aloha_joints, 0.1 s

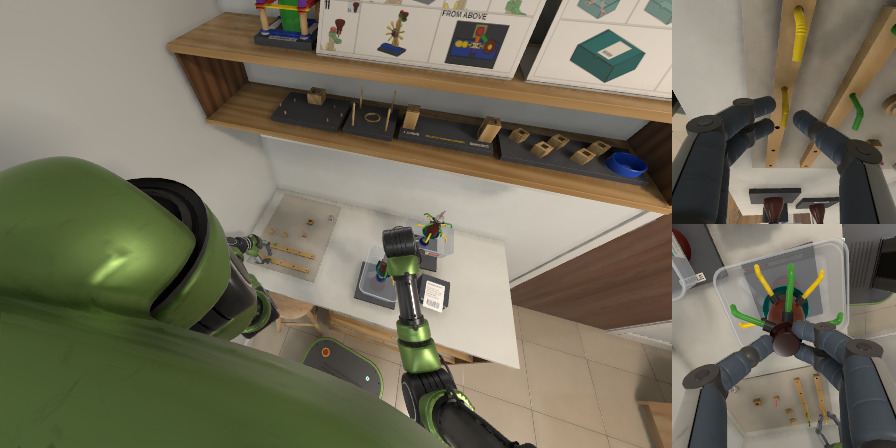R joints -36 8 108 -22 -82 -149, 483 28 295, 0 0 -100, -100 -4 0, 15, tips 0 -16 144, 12 16 146, -12 15 146. L joints 66 5 69 50 -65 116, 340 531 59, 15 -29 -95, 96 25 8, 16, tips 0 17 146, 12 -16 147, -12 -16 147. Torso joints 786. Base. Camera 94 36 1019, 48 26 -83, 48 -88 0
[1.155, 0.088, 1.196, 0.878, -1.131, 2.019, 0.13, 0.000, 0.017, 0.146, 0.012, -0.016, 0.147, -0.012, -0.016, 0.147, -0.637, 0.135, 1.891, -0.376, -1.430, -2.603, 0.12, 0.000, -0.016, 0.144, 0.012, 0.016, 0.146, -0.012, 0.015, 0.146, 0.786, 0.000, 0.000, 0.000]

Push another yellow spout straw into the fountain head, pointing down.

[1.155, 0.089, 1.195, 0.878, -1.131, 2.019, 0.04, 0.000, 0.012, 0.146, 0.012, -0.010, 0.147, -0.012, -0.011, 0.147, -0.637, 0.133, 1.888, -0.379, -1.423, -2.604, 0.00, 0.000, 0.002, 0.136, 0.012, -0.001, 0.139, -0.012, -0.001, 0.139, 0.786, 0.000, 0.000, 0.000]
